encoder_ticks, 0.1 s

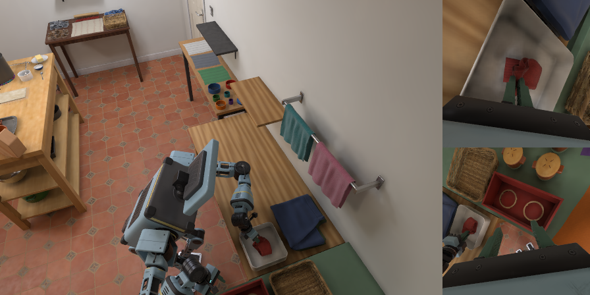R joints 127 88 -53 136 -79 102 -107, 373 -380 1033, 43 -1 -90, -38 -91 -17, 60. L joints 118 11 -92 102 56 -85 138, 527 -38 817, 47 -7 -88, 61 -70 38, 6. Torso joints 314. Base. Camera 500 -757 2349, -13 67 -73, 99 15 -4
3497,3052,1441,3595,1144,3203,836,60,3385,2170,999,3213,2684,1079,3617,6,314,0,0,2048

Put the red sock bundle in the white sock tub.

3497,3052,1441,3595,1144,3203,836,60,3378,2175,995,3222,2672,1081,3630,7,314,0,0,2048
